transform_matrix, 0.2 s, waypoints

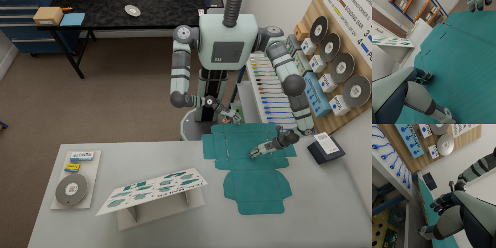R 310 95 874, 38 43 -82, 27 79 54, 44, tips 13 11 105, 18 67 105, 4 68 105, -10 68 102. L 507 208 873, 1 -1 -100, -21 98 -1, 81, tips 13 11 103, 18 -89 104, 4 -90 104, -11 -90 102. Base. Camera 909 -198 1874, -50 0 -86, 0 100 0
right matrix: -0.884 0.271 0.381 0.310 0.429 0.794 0.431 0.095 -0.186 0.544 -0.818 0.874; gripper: 0.044; thumb: 0.013 0.011 0.105; index: 0.018 0.067 0.105; middle: 0.004 0.068 0.105; ring: -0.010 0.068 0.102
left matrix: -0.978 -0.209 0.011 0.507 -0.209 0.978 -0.008 0.208 -0.009 -0.010 -1.000 0.873; gripper: 0.081; thumb: 0.013 0.011 0.103; index: 0.018 -0.089 0.104; middle: 0.004 -0.090 0.104; ring: -0.011 -0.090 0.102
base: 0.000 0.000 0.000

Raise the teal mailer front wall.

right matrix: -0.885 0.272 0.379 0.309 0.429 0.794 0.431 0.100 -0.184 0.543 -0.819 0.863; middle: 0.004 0.067 0.105
left matrix: -0.977 -0.213 0.002 0.505 -0.213 0.977 0.004 0.208 -0.003 0.004 -1.000 0.861; thumb: 0.013 0.010 0.103; index: 0.018 -0.089 0.105; middle: 0.004 -0.089 0.105
base: 0.000 0.000 -0.001
